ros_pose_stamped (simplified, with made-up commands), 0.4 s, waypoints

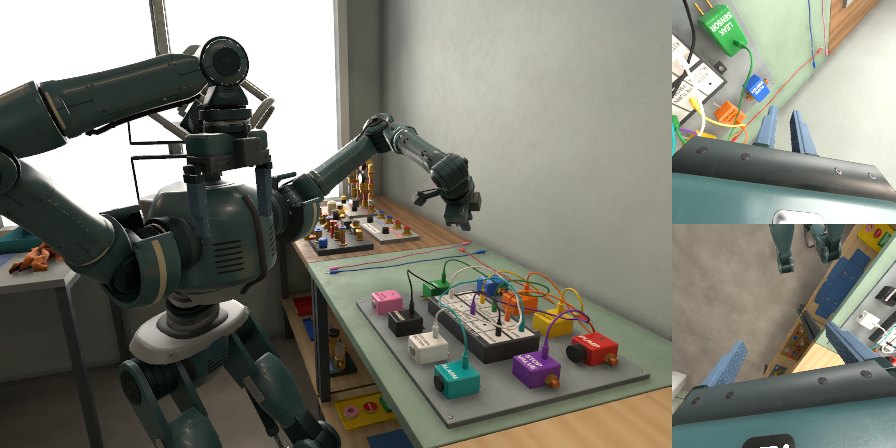R 300 -189 367, 0 0 -100, 0 100 0, 110. L 459 408 234, -1 73 -69, -9 68 72, 19. Base. Camera 750 -601 519, -54 80 -27, 83 55 -3
right_pose: {position: {x: 0.2996, y: -0.1893, z: 0.3672}, orientation: {x: 0.000, y: -1.000, z: -0.002, w: 0.000}}
right_gripper: {position: 0.1100}
left_pose: {position: {x: 0.4586, y: 0.4076, z: 0.2342}, orientation: {x: -0.043, y: 0.918, z: 0.395, w: 0.013}}
left_gripper: {position: 0.0192}
base: {forward: 0.0000, left: 0.0000, turn_left: 0.000}

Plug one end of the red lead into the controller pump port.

right_pose: {position: {x: 0.2996, y: -0.1894, z: 0.3671}, orientation: {x: 0.000, y: -1.000, z: -0.001, w: 0.000}}
left_pose: {position: {x: 0.4272, y: 0.5283, z: 0.2276}, orientation: {x: -0.327, y: 0.861, z: 0.382, w: 0.073}}
base: {forward: -0.0002, left: 0.0000, turn_left: 0.000}
